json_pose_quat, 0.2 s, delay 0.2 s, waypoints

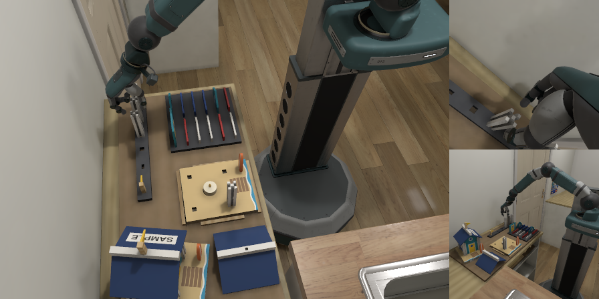R 73 -668 1011, 2 18 -98, -3 -98 -18, 25, tips 15 19 124, 16 74 125, 7 44 74. Base. Camera 733 -542 1741, -54 11 -83, 19 98 1
{"arm": {"position": [0.073, -0.668, 1.011], "rotation": [0.088, -0.996, 0.014, -0.008], "gripper": 0.025, "thumb": [0.015, 0.019, 0.124], "index": [0.016, 0.074, 0.125], "middle": [0.007, 0.044, 0.074]}, "base": [0.000, 0.000, 0.000]}

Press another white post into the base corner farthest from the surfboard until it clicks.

{"arm": {"rotation": [0.087, -0.996, 0.014, -0.009], "index": [0.016, 0.075, 0.125], "middle": [0.007, 0.043, 0.073]}}
